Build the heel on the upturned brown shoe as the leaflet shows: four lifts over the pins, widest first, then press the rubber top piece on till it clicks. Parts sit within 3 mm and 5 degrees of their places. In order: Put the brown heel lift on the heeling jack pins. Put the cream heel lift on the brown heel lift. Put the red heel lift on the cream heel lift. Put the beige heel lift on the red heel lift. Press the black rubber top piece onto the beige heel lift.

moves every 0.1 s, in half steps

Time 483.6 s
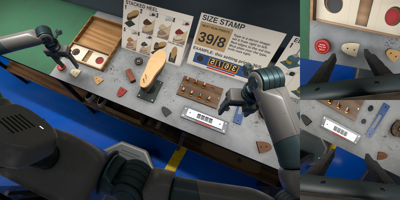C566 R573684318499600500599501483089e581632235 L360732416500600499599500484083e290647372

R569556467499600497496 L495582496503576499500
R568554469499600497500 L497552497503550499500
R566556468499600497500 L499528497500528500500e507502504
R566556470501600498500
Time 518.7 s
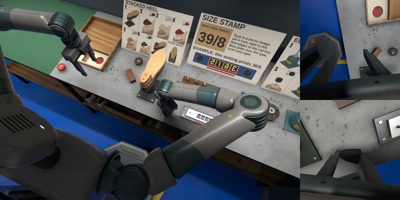C566 R505746346500600500559500420057e570644305 L413684382500600500542501591079e329616391

hold
hold
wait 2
R498476499501482503500
R498452499501460503500
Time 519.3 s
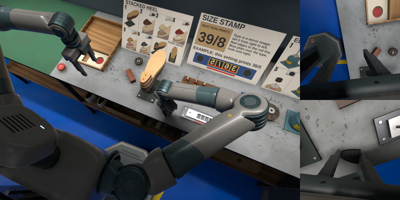C566 R505745346500600500561500421056e570643305 L413684382500600500542501591079e329616391

R497414501501434503500e498440487
R497390503500416500500e496422486
R492368506500406500500e492412485
R486356510500400500500e490414484
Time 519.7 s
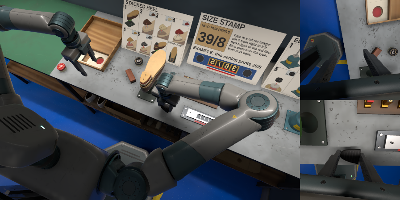C566 R504729346499600500588501453056e570632302 L413684382500600500542501591079e329616391

R480350517500398500500e484418491
R473350525498398499500e476422503
R464356535498398499500e464428520
R452366548498398499500e454438540
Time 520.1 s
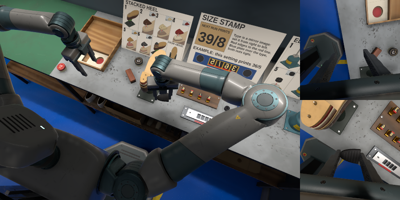C566 R500705350500600500600500510056e567619301 L413684382500600500542501591079e329616391

R433390567500398500500e442452566
R418418581499398502500e429470587
R414458588499398502500
R418490583500400500500
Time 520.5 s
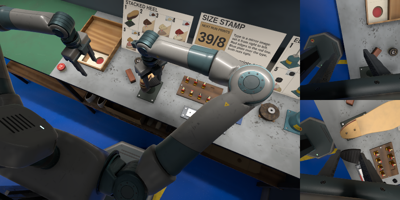C566 R489689363500600499577501564056e556612313 L413684382500600500542501591079e329616391

R433512567502414501500
R452520546502434501500
R473516525502460501500
R488508511502480501500
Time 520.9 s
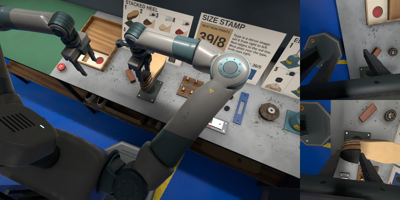C566 R479692373500600499544501590056e548616325 L413684382500600500542501591079e329616391

hold
hold
hold
R503502497
R503506497502500501500
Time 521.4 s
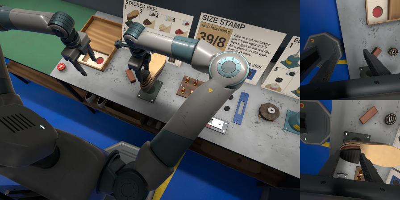C566 R479692373500600499541501591058e548617325 L413684382500600500542500591079e329616391

R503510497
R501514496
R501516498
R501518498
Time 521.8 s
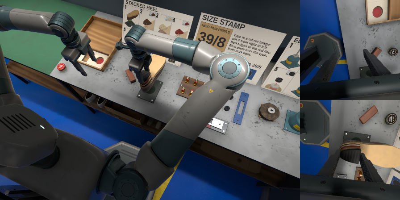C566 R479695373500600500541500591058e549618325 L413684382500600500542501591079e329616391

R501518498
R501520498
R501522498
hold
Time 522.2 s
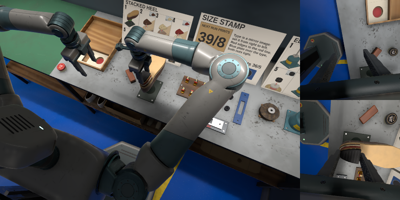C566 R479695373500600500541499591058e549618325 L413684382500600500542500591079e329616391

R501514498
R501506498
R501498498e498494499
R501492498
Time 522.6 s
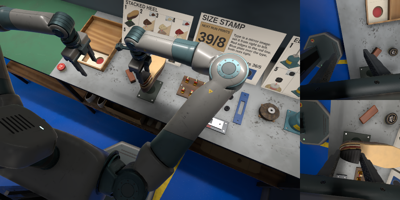C566 R479695373500600500541500591058e549618325 L413684382500600500542501591079e329617391

hold
hold
hold
R501494498499500502520
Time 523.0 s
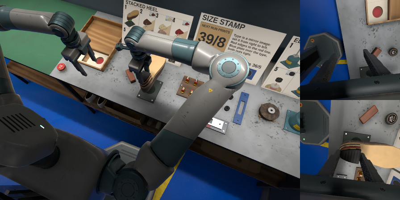C566 R479695373500600500541500591058e549617325 L413684382500600500542501591079e329616391

R501496498
R501496496
R501490496
R504468493
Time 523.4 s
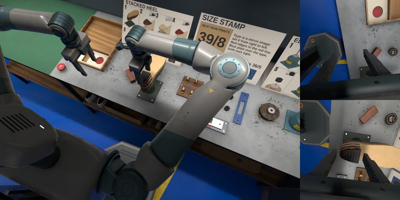C566 R479695373500600500541500591078e549617325 L413684382500600500542500591079e329616391

R511444485
R528422463
R547410437
R565416420
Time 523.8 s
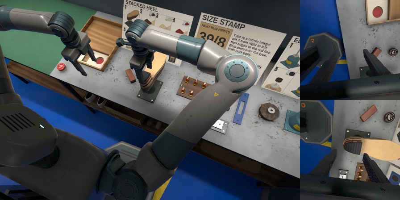C566 R483684368500600500541500591078e552612319 L413684382500600499542501591079e329616391

R571430411e561476404
R567456420e554488414
R552474434
R531488459
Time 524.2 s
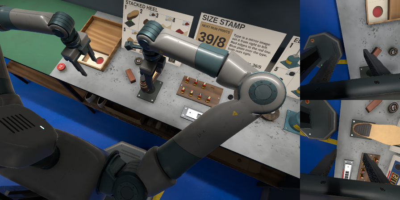C566 R494675355499600501541500591078e562609303 L413684382500600500542500591079e329616391

hold
hold
hold
hold
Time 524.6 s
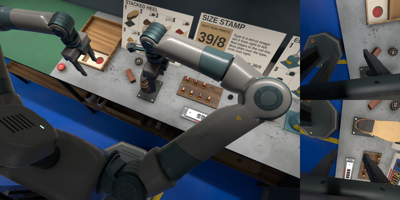C566 R496674353499600500541500591078e563609301 L413684382500600500542501591079e329616391

hold
hold
hold
hold
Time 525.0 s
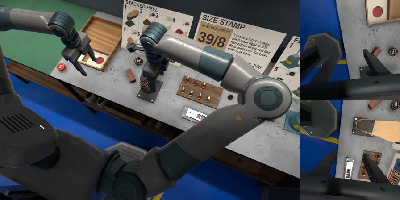C566 R496674353500600500541500591078e563609301 L413684382500600500542501591079e329616391

hold
hold
hold
